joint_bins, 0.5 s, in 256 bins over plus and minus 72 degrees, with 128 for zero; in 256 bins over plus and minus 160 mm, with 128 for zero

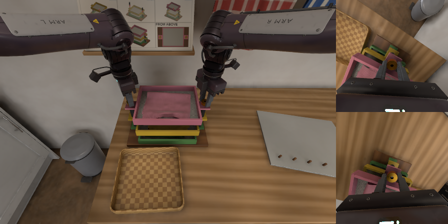R joints 123 19 -129 79 -69 35 31, 573 -150 186, 0 0 -100, -90 -44 0, 29. L joints 121 20 -125 78 -72 33 80, 574 153 187, 0 -1 -100, 90 43 0, 27. Torso joints 682. Base. Head 0 47. Camera 136 0 593, 68 0 -73, 0 -100 0

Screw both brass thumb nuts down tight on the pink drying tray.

122 131 138 125 119 121 203 40 133 124 118 131 138 134 54 40 129 128 128 128 128 128
